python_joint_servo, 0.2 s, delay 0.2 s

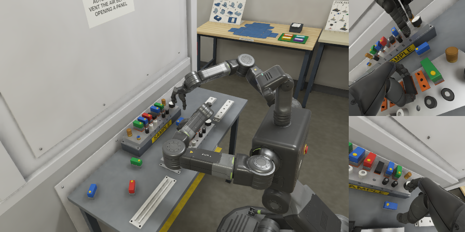R joints 122 26 -106 88 76 -80 83, 605 -119 154, 1 0 -100, 94 -34 0, 71, tips 15 4 124, 24 89 125, 6 90 126, -10 40 66, -21 39 60. L joints 97 17 -88 107 54 -93 92, 493 -18 51, 0 -2 -100, -100 -6 0, 49, tips 15 -14 124, 24 -78 125, 7 -78 125, -10 -43 56, -22 -41 51. Torso joints 211. Base. Camera -56 893 970, 46 -66 -60, -84 -53 -6
right.servo_j([2.132, 0.445, -1.843, 1.534, 1.319, -1.401, 1.443])
right.gripper.move(0.071)
right.move_thumb(0.015, 0.004, 0.124)
right.move_index(0.024, 0.089, 0.125)
right.move_middle(0.006, 0.090, 0.126)
right.move_ring(-0.010, 0.040, 0.066)
right.move_little(-0.021, 0.039, 0.060)
left.servo_j([1.695, 0.289, -1.533, 1.863, 0.936, -1.621, 1.612])
left.gripper.move(0.049)
left.move_thumb(0.015, -0.014, 0.124)
left.move_index(0.024, -0.078, 0.125)
left.move_middle(0.007, -0.078, 0.125)
left.move_ring(-0.010, -0.043, 0.056)
left.move_little(-0.022, -0.041, 0.051)
torso.move(0.211)
base.move(0.000, 0.000, 0.000)

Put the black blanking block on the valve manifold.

right.servo_j([2.130, 0.435, -1.845, 1.523, 1.319, -1.414, 1.464])
right.move_middle(0.006, 0.089, 0.126)
left.servo_j([1.698, 0.289, -1.526, 1.855, 0.945, -1.621, 1.603])
left.gripper.move(0.052)
left.move_thumb(0.015, -0.012, 0.124)
left.move_index(0.024, -0.079, 0.125)
left.move_middle(0.007, -0.080, 0.125)
left.move_ring(-0.010, -0.043, 0.055)
left.move_little(-0.021, -0.041, 0.051)
